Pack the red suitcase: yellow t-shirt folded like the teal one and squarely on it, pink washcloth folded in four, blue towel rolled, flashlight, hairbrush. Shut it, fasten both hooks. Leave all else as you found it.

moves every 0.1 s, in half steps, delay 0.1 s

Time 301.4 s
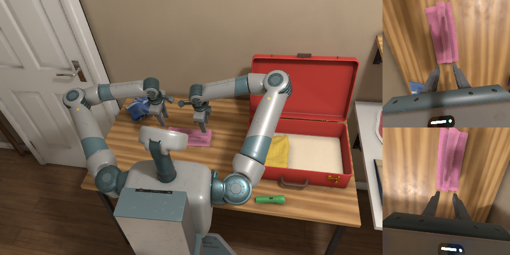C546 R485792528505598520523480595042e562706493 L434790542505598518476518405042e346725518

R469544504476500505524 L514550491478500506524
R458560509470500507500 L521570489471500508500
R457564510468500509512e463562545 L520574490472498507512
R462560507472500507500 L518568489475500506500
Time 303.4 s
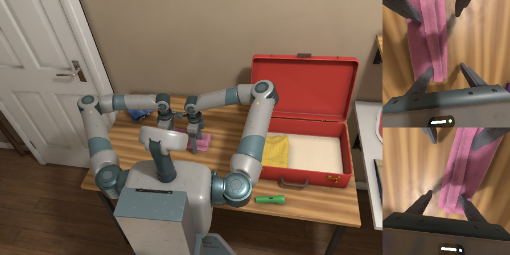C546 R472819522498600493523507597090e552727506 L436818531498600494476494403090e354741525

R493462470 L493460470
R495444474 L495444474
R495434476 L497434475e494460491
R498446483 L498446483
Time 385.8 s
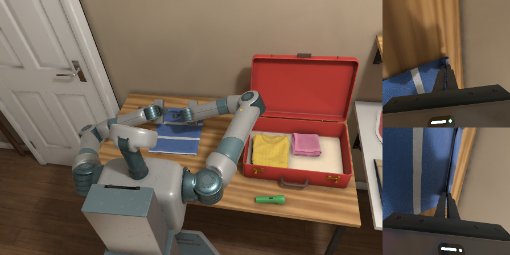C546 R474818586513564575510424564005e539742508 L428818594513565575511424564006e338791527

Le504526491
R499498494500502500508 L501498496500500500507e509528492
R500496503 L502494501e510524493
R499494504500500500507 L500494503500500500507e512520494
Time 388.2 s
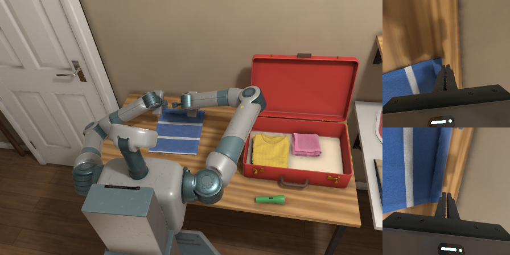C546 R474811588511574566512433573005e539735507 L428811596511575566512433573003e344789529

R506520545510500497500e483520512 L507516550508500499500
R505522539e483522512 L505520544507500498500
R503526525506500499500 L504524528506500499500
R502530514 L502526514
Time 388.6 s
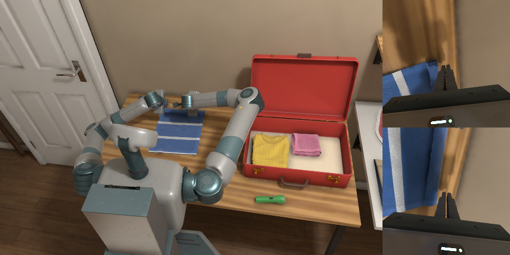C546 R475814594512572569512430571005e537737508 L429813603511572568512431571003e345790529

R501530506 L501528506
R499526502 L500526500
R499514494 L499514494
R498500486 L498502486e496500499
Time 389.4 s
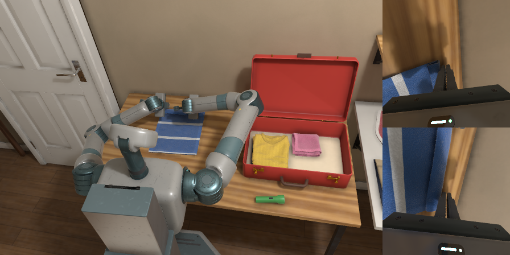C546 R475819593512571570512429570005e538741509 L429818602512571570512429570003e344793527

R494492455 L495492456
R495496454e505494496 L494496455
R493498452e505494496 L493498452
R493500452e504494498 L493500452e486504495
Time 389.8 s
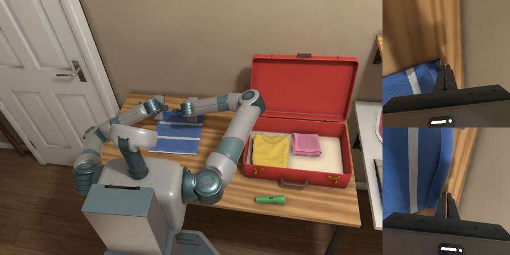C546 R474817586512571570512429570005e539740508 L428817595512571570512429570003e342794526

R493500452 L493500452
R494498455 L494498455
R496498459 L495498461
R495498466 L495496466
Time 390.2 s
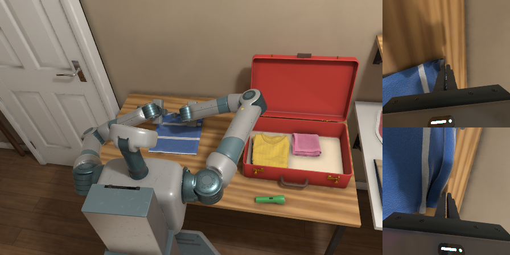C546 R473817578512571570512429570005e540739507 L427817587512571570512429570003e340795525

R497490475 L497490475
R496480482 L497480480
R500464487 L500466487
R500456490 L500456490
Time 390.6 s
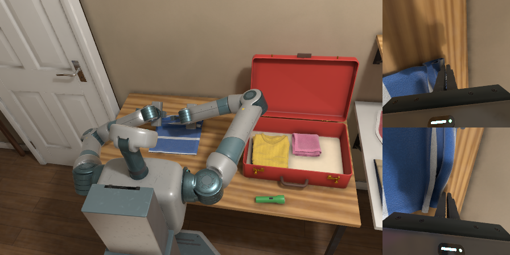C546 R472816574512571570512429570005e541738507 L426816583512571570512429570003e339796525

R499462494 L500462493e504478511
hold
hold
hold
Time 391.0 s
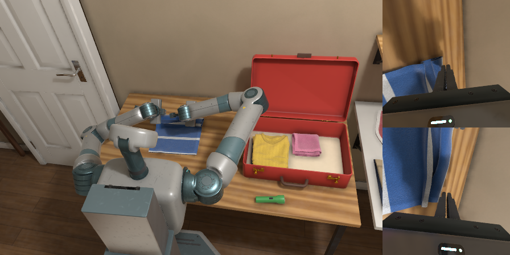C546 R472811573512571570512429570005e542735506 L426810582512571570512429570003e340793526

L500498500
hold
R502498501492500501513 L501498506492500501514
R502500507478500503500 L501498516476500505500
R503500512464500505520 L502498524462500507515
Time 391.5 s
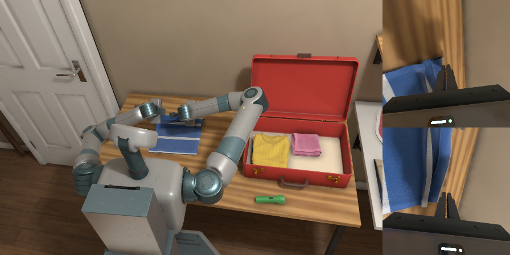C546 R472811573512571569512430570013e542735506 L426810582511571569512430570017e340792527

R502500514457500507500 L505500526457500507500
R502500514456500509515e484482505 L505502524455500506515
R500500513456500509500 L504504521457500507500
R500500510458500509514 L503502520458500506515
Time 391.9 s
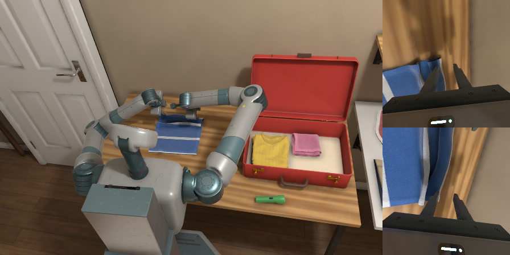C546 R473811576510585551514448584048e541731505 L427811586508586551515448584047e347787531

R499502504460500507500 L502504514461500505500
R500508503462500507500 L503508510462500507500e544460518
R499516502462500507500 L502518504462500507500e540454517
R500526500462500507500 L502526501462500507500e535448517
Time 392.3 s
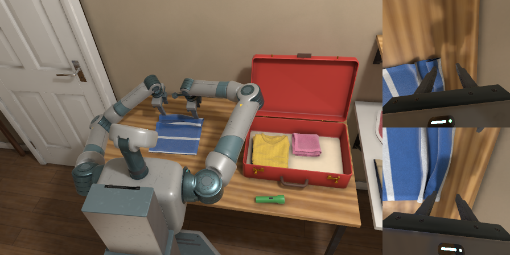C546 R473812577506595530516470594062e537731507 L427812589505596529516470594062e354781534

R498536499462500507500 L499536502462500507500e538454513
R500538497465500506500 L499536502466500505500e542466511
R500534497472500504500 L499532502472500504500e541482506
R499524502482500504500 L500520503483500502500e532488504
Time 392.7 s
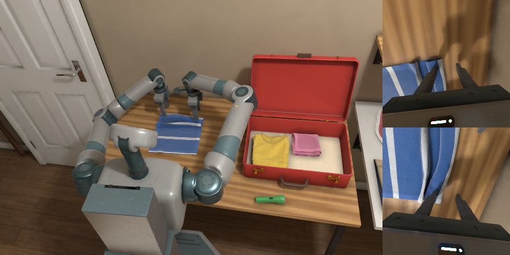C546 R473817578502600508516492598062e531737511 L427817590501600508517492598062e361773536

R500512507 L501510506492500501500
R503504520 L501504516
R505500534 L502502527
R506502545501502498500 L505502534
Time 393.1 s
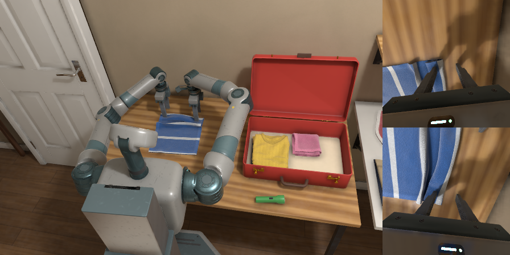C546 R473820579500600499516501599062e527741514 L427820591500600499517501599062e365771537

R509502552 L505500539
R507502553 L505500539
R507500553 L504500538
R506500545 L503500532
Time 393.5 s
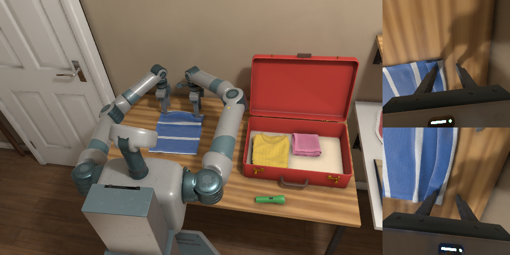C546 R474820586500600499517501599062e521743516 L428820597500600499517501599062e370768538

R506500535 L503498525
R504496521 L502494514
R501486506e489494502 L500486500
R498472489e504480498 L498472486
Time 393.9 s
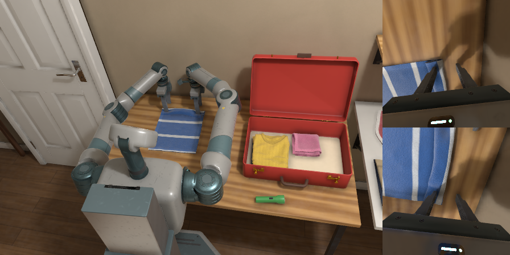C546 R475820593500600499517501599062e514745518 L429820602500600499517501599062e375766538

R497456475e519468492 L497458475
R497456470 L496456472
R499466479 L496468479
hold
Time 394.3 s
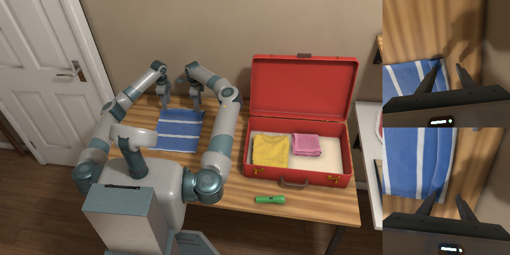C546 R475815591501600500517500599062e517740517 L428815600500600500517500599062e372765538

hold
hold
hold
hold
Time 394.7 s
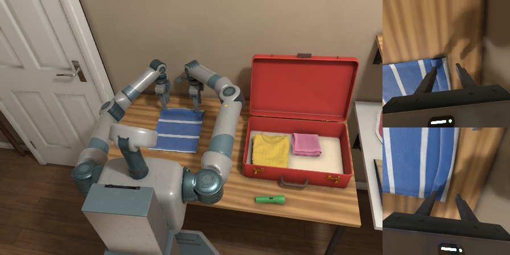C546 R475813589500600500517500599062e518739516 L428813599500600500517500599062e371764538

hold
L501498496
hold
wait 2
R496502482494500501503 L498502483494500501500
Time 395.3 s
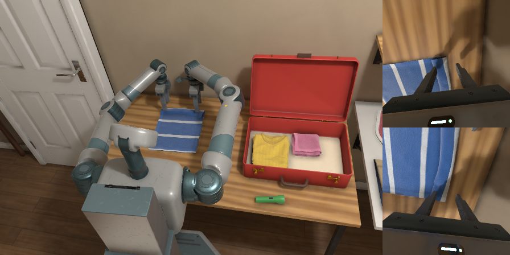C546 R475813589500600500517500599062e518739516 L428813598500600500517500599062e371764538

R494508468489500502505 L495506471489500502503e500494500
R493512462486500502500 L492512464486500502500e499494502
R496516469486500502500 L494516468486500502500e502492501
R496522479488500503500 L497522478489500502500e512500501
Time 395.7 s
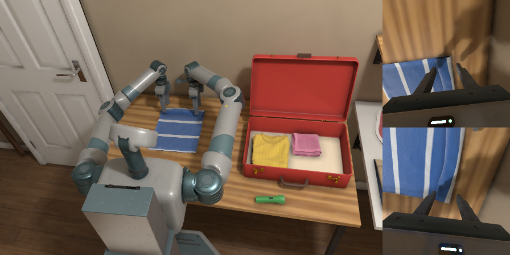C546 R474815585500600494517506598067e519740516 L428815594499600494517506598065e370764538

R497528488490500503500 L498528486490500503500e517498500
R500532493493500502500 L499530494493500502500e521506499
R501528496494500501493 L500528497494500501492e517506498
R501518498 L498518499e516508499
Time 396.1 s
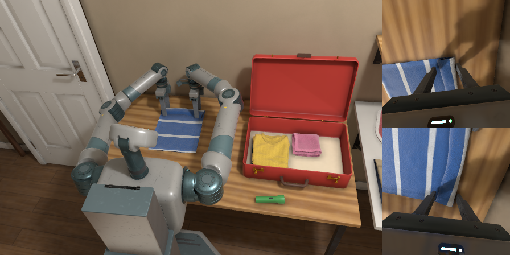C546 R473820584498599489517511598066e517743517 L427819593498599489517511598065e371764538

R500510500498500499493 L500508500498500499490
R499504504 L500502503
R501502508500500500492 L501502506500500500493
R502500511 L503502510
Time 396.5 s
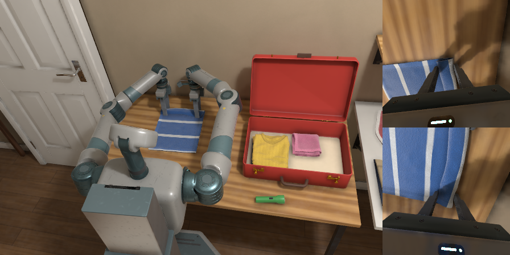C546 R474822584498599487517513598044e516745518 L427821593498599488517513598043e372765538

R503500512502500501492 L502500511500500500493
R503500512 L503498512
R503500512501500498493 L502498511502500501493
R503500512 L502498511
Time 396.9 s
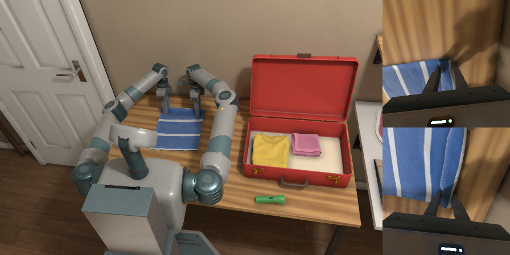C546 R474822586498599487517513598030e514746518 L428822595498599487517513598029e375764538

R503502512501500498492 L502500511502500501493
R503502510 L501500508
R502502507
L500498500
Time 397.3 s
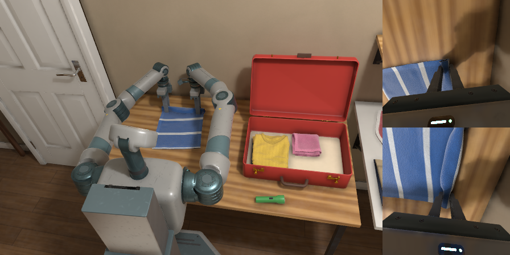C546 R474822588498599487517513598023e510747519 L428822597498599488517512598023e378763538

hold
hold
R500498497 L500498497500500500507
R500496497502500501504 L500496497500500500514
R500494497 L501494496
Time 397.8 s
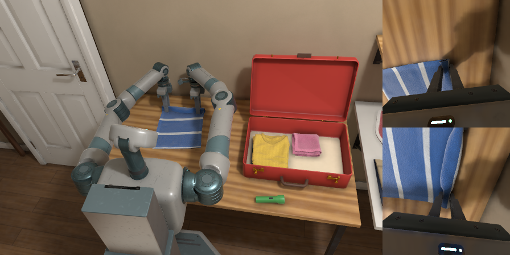C546 R474822589498599487517513598023e510747519 L428822598498599488517512598024e378763538

R501494496 L500490493500500500497
L499472492503500500500
L498454489506500499500
L500438487511500498500
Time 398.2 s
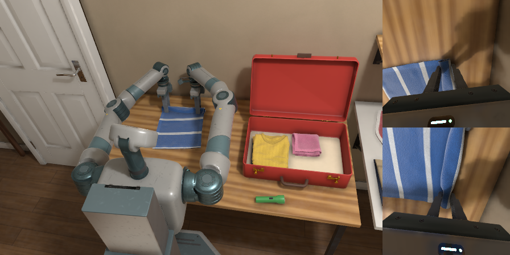C546 R474821589498599488517512598027e511747519 L428821597497599488517512598034e378762538

L500434483512500497500
L505448471512500494500
L511464458509500492497e451504498
L523480437507500488500e441504498
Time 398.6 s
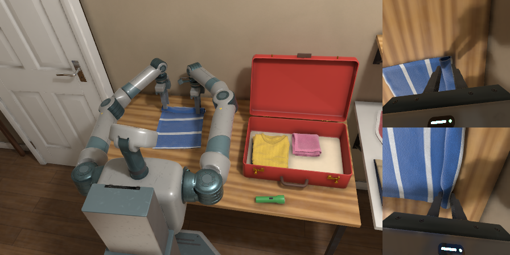C546 R474821589498599488517512598027e511746519 L428811595499600495517505598033e371760538

L534486418506500485500e440504497
L543488397506500485500e444514495
L553488384506500482500e455528493
L560492375506500482500e469530494
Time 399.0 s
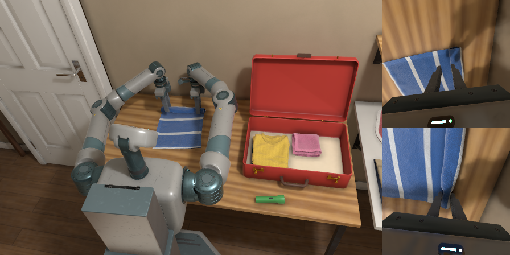C546 R474821589498599488517512598027e511746519 L433808583506600500517499599030e360761538

L564492373503500482500e482536494
L564494376502500484500e494534495
L564496383502500484500e505534496
L562506392501500486500e517532498
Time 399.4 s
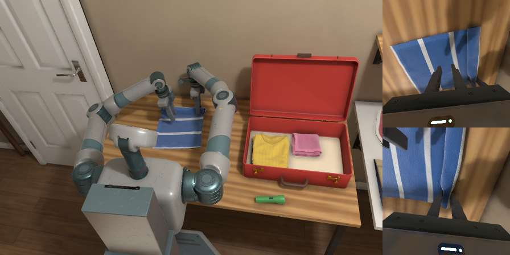C546 R474821589498599488517512598027e511747519 L443807563516599504516494598030e355766537

L559514402500500487500e520534497
L555526411497500488500e533562493
L552534419496500489500e557620478
L552544421496502489500e579666459
